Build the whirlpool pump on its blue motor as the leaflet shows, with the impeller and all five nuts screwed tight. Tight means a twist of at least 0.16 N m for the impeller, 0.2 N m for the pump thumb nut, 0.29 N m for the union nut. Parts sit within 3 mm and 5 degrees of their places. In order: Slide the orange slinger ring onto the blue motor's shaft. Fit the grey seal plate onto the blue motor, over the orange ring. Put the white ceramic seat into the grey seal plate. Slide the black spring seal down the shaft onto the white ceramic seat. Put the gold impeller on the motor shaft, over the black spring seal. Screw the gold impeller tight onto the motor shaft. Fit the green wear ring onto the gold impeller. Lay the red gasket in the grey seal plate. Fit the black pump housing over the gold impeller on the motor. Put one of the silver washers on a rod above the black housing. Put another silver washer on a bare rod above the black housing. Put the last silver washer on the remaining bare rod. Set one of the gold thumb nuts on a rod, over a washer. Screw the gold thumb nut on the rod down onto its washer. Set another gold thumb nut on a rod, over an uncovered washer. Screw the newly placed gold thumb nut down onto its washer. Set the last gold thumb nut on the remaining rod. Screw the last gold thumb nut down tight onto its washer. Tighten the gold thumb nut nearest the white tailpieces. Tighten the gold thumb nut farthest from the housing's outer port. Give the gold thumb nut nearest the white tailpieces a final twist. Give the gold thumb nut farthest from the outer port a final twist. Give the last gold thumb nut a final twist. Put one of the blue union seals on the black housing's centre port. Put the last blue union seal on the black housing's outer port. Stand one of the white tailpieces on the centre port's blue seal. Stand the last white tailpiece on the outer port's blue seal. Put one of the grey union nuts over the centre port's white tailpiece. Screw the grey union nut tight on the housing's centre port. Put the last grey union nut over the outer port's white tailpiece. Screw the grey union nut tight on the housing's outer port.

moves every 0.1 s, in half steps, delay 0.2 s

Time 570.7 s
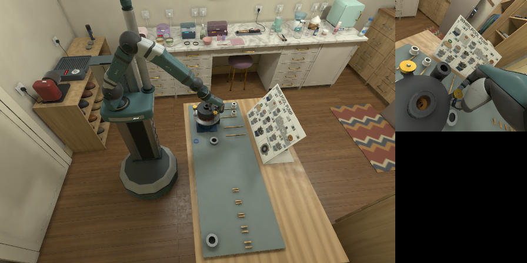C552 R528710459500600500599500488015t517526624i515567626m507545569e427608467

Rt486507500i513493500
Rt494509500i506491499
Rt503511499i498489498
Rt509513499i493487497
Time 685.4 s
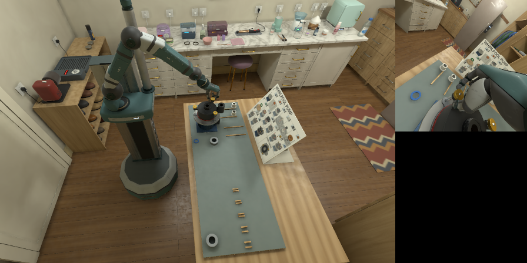C552 R525712491500600500600500509014t507527624i524567626m507545569e426607477

Rt510514498i493486496
Rt512513498i493487496
Rt513508499i495491497
Ri495491497
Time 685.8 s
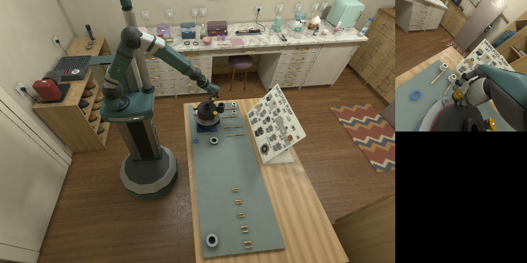C552 R525712491500600500600500509000t501536624i529557625m507545569e426607477

hold
hold
Rt512510498i495491496
Rt513510498
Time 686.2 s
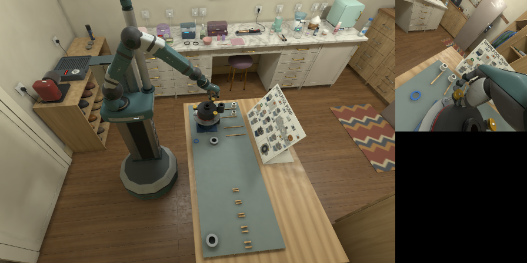C552 R525712491500600500600500509002t502534624i527558626m507545569e426607477

Ri495491496
hold
hold
Rt501499500i501503500
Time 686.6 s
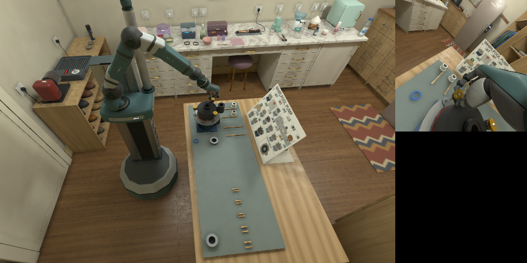C552 R525712491500600500600500510004t503533624i525559626m507545569e426607477

Rt499496500i503505500
Rt499497500
Rt498500500i504501500
Rt496503500i505498500
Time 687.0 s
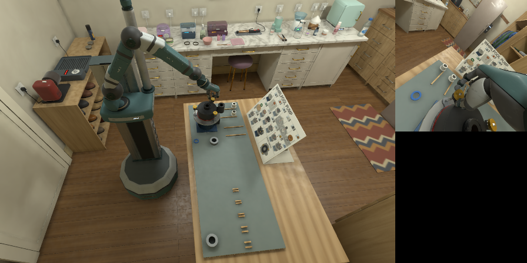C552 R525712491500600500600500510007t504531624i525562626m507545569e426607477

Rt495504500i505496500
Rt497505500i502496500
Rt503507499i498493499
Rt509511499i494489498
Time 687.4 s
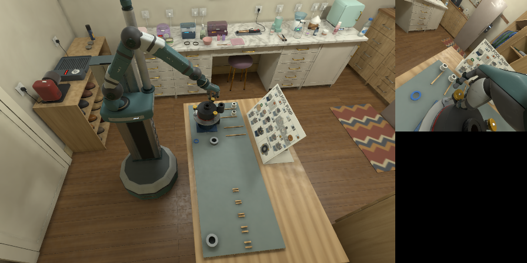C552 R525712491500600500600500509008t501531624i530563626m507545569e426607477

Rt512513498i492487496
Rt513509499i494491497
hold
Ri496492497
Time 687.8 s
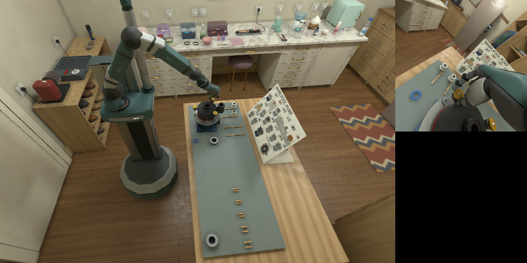C552 R525712491500600500600500509000t501535624i529557626m507545569e426607477

hold
hold
Rt511510499
hold
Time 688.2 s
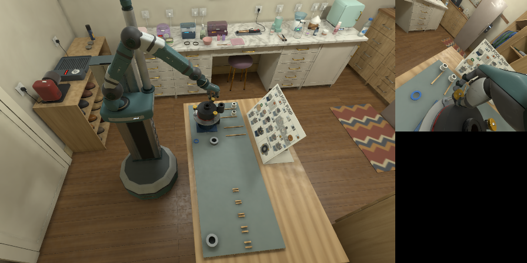C552 R525712491500600500600500510002t503534625i527557626m507545569e426607477

hold
hold
Rt507512497
Rt502506499i500498499
Rt496500499i503504500
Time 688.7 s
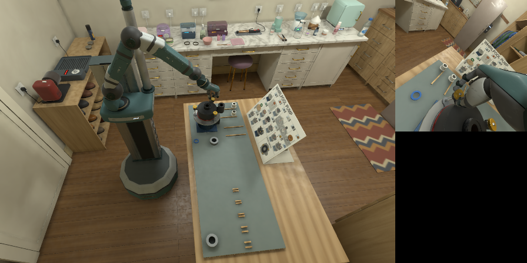C552 R525712491500600500600500510003t504533625i527558626m507545569e426607477

Rt497498499i503505500
Rt501496499i499507500
Rt507494500i493508500
Rt512494500i488507500
Rt501500500i499500500
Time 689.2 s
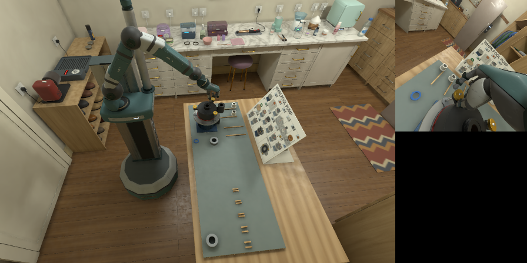C552 R525712491500600500600500509007t501531624i529562626m507545569e426607477

Rt500501500i499499500m500500501
Rt505498501i495501500m499499505
hold
Rt507507500i494497499
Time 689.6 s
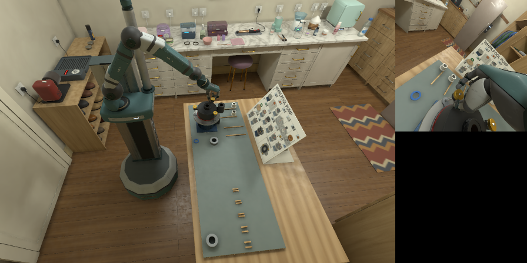C552 R525712491500600500600500509013t507528624i523567626m507544569e426607477

Rt503507500i498495500m500500501
Rt501507500i499495500
Rt501504499i500497499
Rt501509497i501492497m500500498
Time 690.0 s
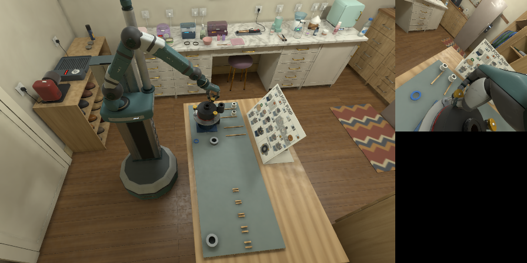C552 R525712491500600500600500509011t515530625i515567626m506543574e426607477

Rt502514495i502488496m500500497
Ri502487496m500500497
Rt501514496m500500497
Rm500500497
Ri501488497m500500497
Rm500500497
hold
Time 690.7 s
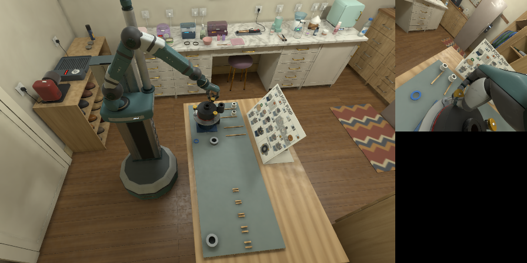C552 R525712491500600500600500509009t515531624i516565625m506544570e426607477

Rm500500497
hold
Rm500500497
hold
hold
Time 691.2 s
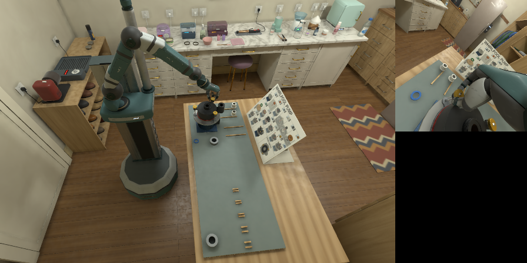C552 R525712491500600500600500509009t514531624i515565625m506544565e426607477

Rm500501499
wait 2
Rt501512497i502489497m500500501
Rt500499500i500501500m500499502
Rt499495500i500505500m500499503
Rt495496500i504504500m500500503
Rt490500500i510500500
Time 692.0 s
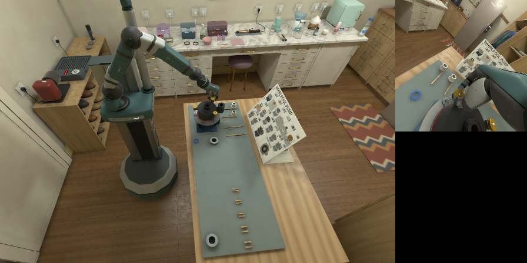C552 R525712491500600500600500509011t514529625i515567625m506544564e426607477

Rt486505500i514495500m500500502
Rt487508500i512493500m500500502
Rt495509499i505492499
Rt505512499i497489498
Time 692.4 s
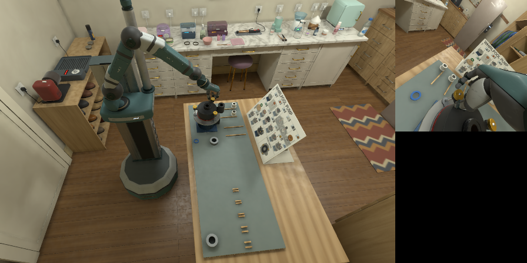C552 R525712491500600500600500509011t502529625i527566625m506544567e426607477

Rt511514499i493486497m500500501
Rt513510500i494490498
Rt512509499i495492497m500500501
Rt512509498
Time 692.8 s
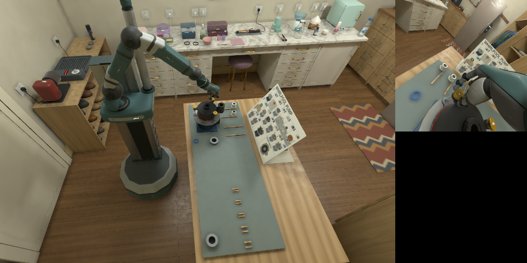C552 R525712491500600500600500509000t501536625i528558625m506544569e426607477

Rt513510498i495492496m500500501
Rt513511497i494492496
Rt513512496i494492496
Rt513513496i495491496
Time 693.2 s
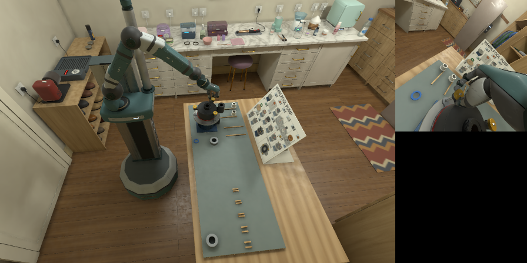C552 R525712491500600500600500510004t504533625i525560625m506544570e426607477

Rt512514495i496489496
Ri496489496
Rt504500499i496503500
Rt501498500i497505500
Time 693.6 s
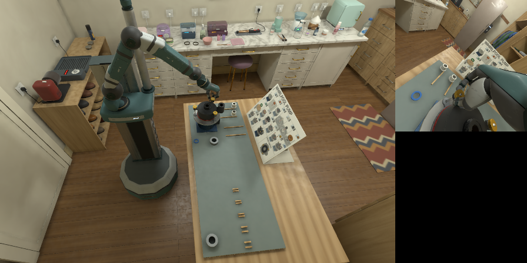C552 R525712491500600500600500510008t512531625i519563625m506544570e426607477

Rt501496500i499506500
Rt498497500i502504500
Rt492499500i507501500
Rt487504500i512496500
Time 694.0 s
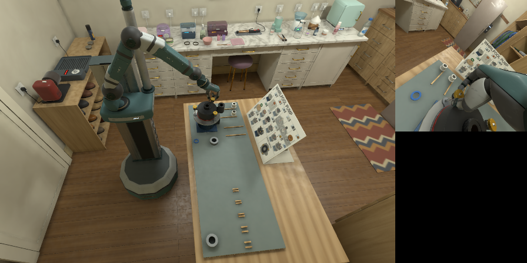C552 R525712491500600500600500509014t514527625i515569625m506544570e426607477

Rt486507500i513493500
Rt492509500i508492500
Rt501511499i500490499
Rt509514499i494487497
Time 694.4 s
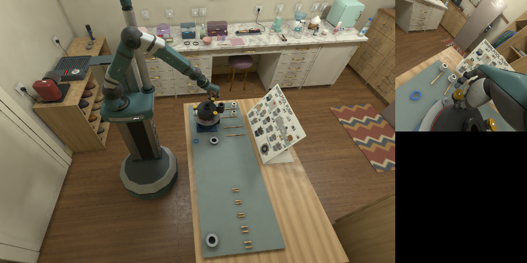C552 R525712491500600500600500509009t499530625i529565625m506544570e426607477

Rt512514498i493487496
Rt513509499i495492497
hold
Rt513509498i495492496
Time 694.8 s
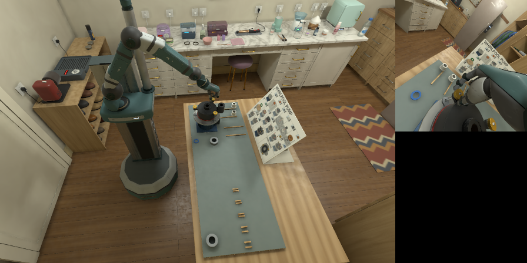C552 R525712491500600500600500509000t500536625i527558625m506544570e426607477

Rt513511497i495492496
Rt513512496i494491496
Rt513513496i494491496
Rt513514496
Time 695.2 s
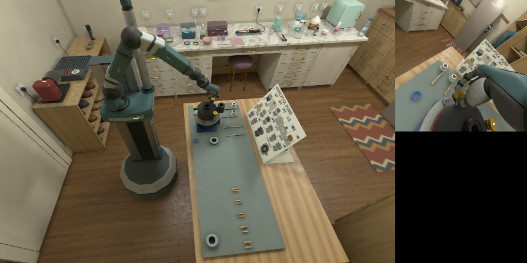C552 R525712491500600500600500510005t505532625i524560625m506544570e426607477

Ri496490496
Rt511516495
Rt500497500i496505501
Rt497492500i498509501
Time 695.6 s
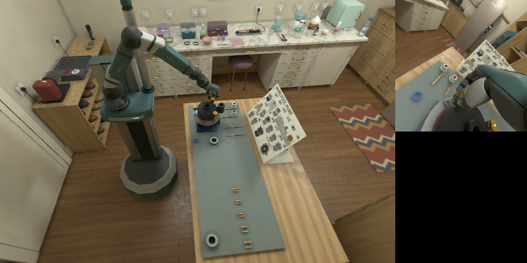C552 R525712492500600500599500510006t514532625i518562625m506544570e426607477

Rt495492500i499508501
Rt491496500i505503500
Rt488502500i511498500
Rt485506500i513494500
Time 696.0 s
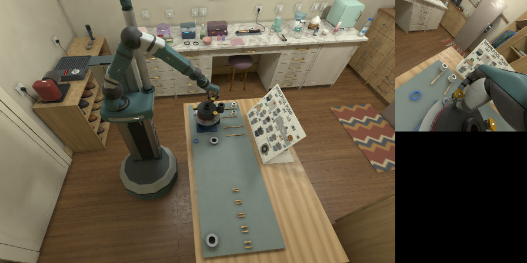C552 R525712491500600500600500509014t515528625i515569625m506544570e426607477

Rt489508500i510493500
Rt497509500i503492499
Rt506512499i496489498
Rt511515498i493486496
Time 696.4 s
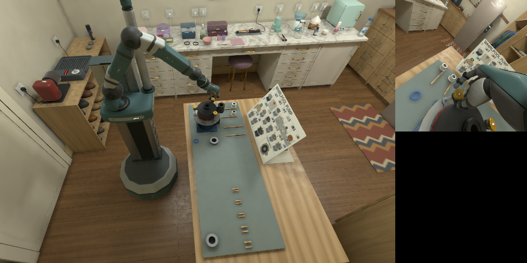C552 R525712491500600500600500509007t499532625i530563625m506544570e426607477

Rt513510499i495491497
hold
hold
Rt512509499i496492497
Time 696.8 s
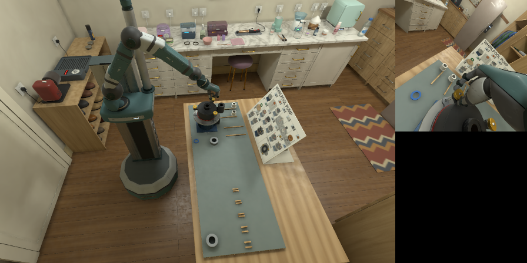C552 R525712491500600500600500509001t501536625i527559625m506544570e426607477

hold
Rt513510498i495492496
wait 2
Rt514511498
Rt505499501i500503501
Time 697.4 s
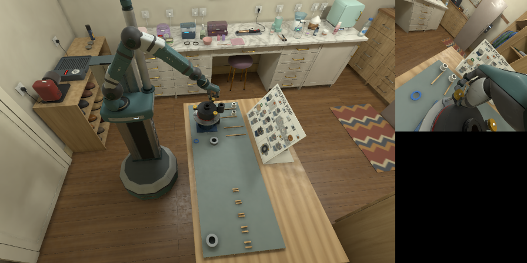C552 R525712491500600500600500510003t501535624i524560625m506544570e426607477

Rt503496501i502506501
Rt502495501i502506501
Rt499498500i503503500
Rt497501500i504500500
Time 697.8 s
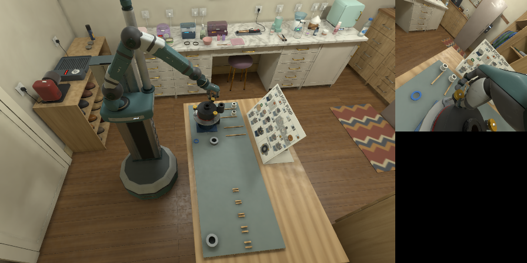C552 R525712491500600500600500510009t503531625i525564625m506544570e426607477

Rt495504500i505497500
Rt495505500i504496500
Rt499506499i501495499
Rt506509499i497492498
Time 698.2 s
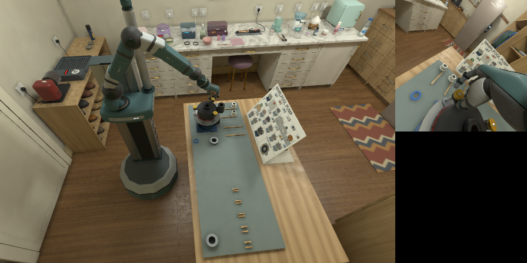C552 R525712491500600500600500509008t499531625i530564626m506544570e426607477

Rt511512499i494488497
Rt512513498i493487496
Rt513508500i495492498
hold
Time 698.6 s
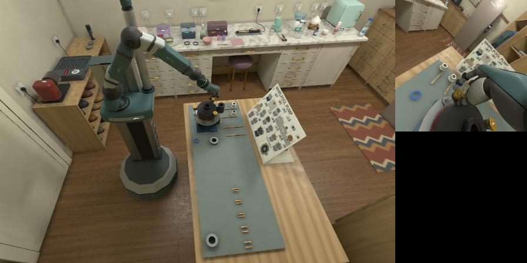C552 R525712491500600500600500509000t500537624i528558625m506544570e426607477

Ri496492497
Rt512509499
hold
Ri496492497
Rt513510499
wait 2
Rt502498500i502504500
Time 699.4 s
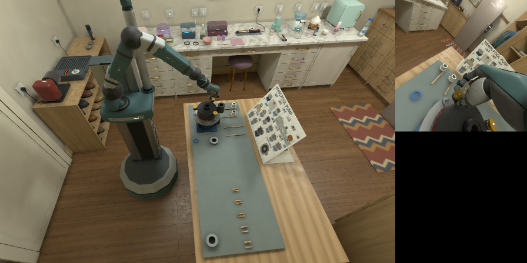C552 R525712491500600500600500510002t501535624i525559625m506544570e426607477

Rt500496500i503506500
Ri504505500
Rt499499500i503502500
Rt497502500i503499500
Rt497503500i503498500
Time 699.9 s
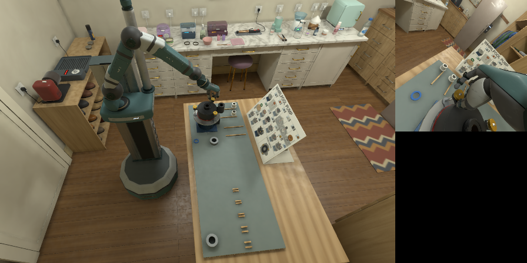C552 R525712491500600500600500510008t500531624i528564625m506544570e426607477

Rt499504500i502497500
Rt504507500i498494499
Rt509511499i494489497
Rt512513498i492487496
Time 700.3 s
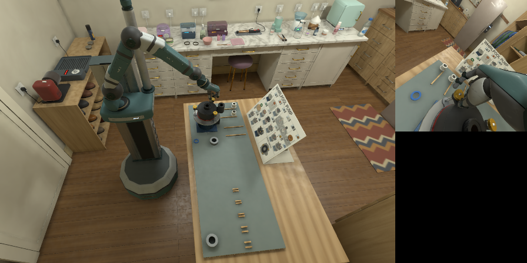C552 R525712491500600500600500509004t498534624i531562625m506544570e426607477

Rt513509500i495491498
Ri495492498
hold
hold
Rt512510499i497492497
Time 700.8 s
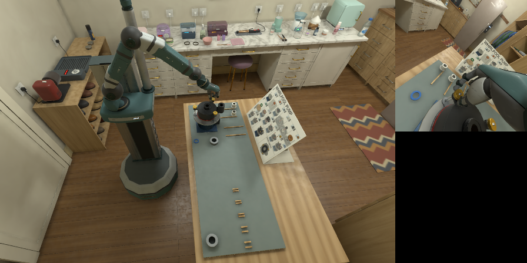C552 R525712491500600500600500509001t501535625i527559625m506544570e426607477

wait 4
Rt509512498i497491496
Rt503505499i500498498
Rt499498500i504504500
Rt499497500i504505500
Rt503495501i499507501
Rt508493500i492507500
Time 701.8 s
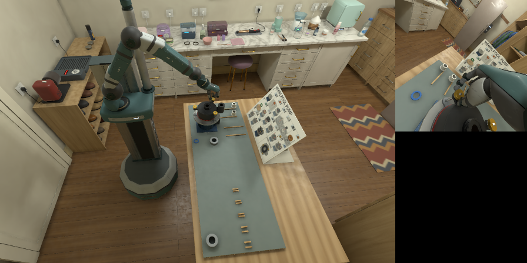C552 R525712491500600500600500510002t499535624i527560624m506544570e426607477

Rt513494500i488506500
Rt501500500i499500500
Rt500500501i500500501m500500501
Rt506497500i496500501m500500504
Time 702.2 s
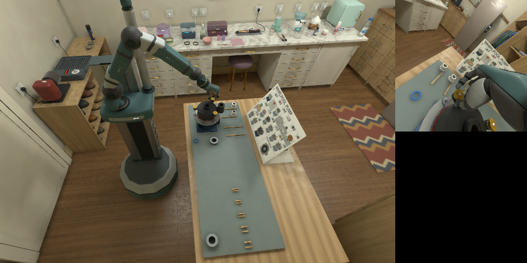C552 R525712491500600500600500509013t507528625i521568625m506544570e426607477

Ri493501500
Rt507498499i495499499
Rt503497499i498501499m500500501
Rt501498500
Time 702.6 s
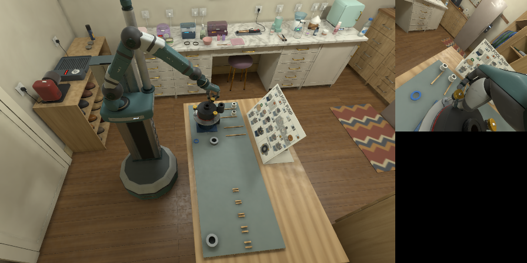C552 R525712491500600500600500509015t513526625i517569626m506544573e426607477

Rt500498500i499502500
hold
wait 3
R500500500499498499500
hold
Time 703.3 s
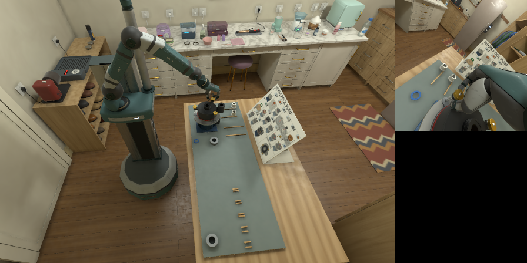C552 R525712491500600500600500509019t515523625i515570625m506544574e426607477

R500498500500500500500
hold
Rt500506500i500496500
hold
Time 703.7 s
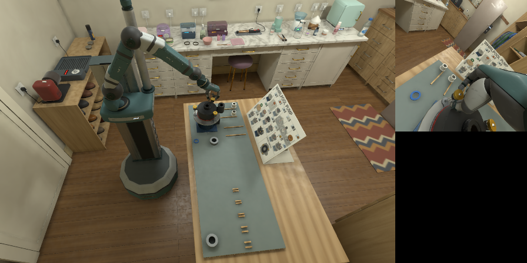C552 R525712491500600500599500510019t515523625i515570625m506544574e426607477

Rt500506500i500496500
Rt500505500i500496500
Rt500502500i500499500
Rt501505498i501495498m500500499
Rt501510497i502490497m500500497
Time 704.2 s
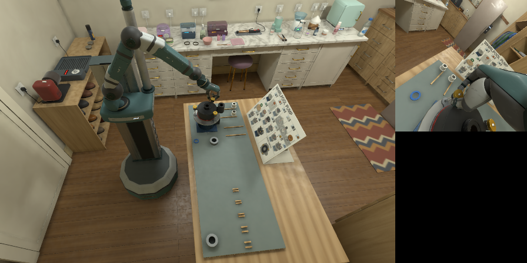C552 R525712491500600500599500510012t515528625i515567625m506544574e426607477

Rt501511496i502489497
Rm500500497
Rt501511497m500500497
Rm500500497
Rm500500497
hold
Rm500500497
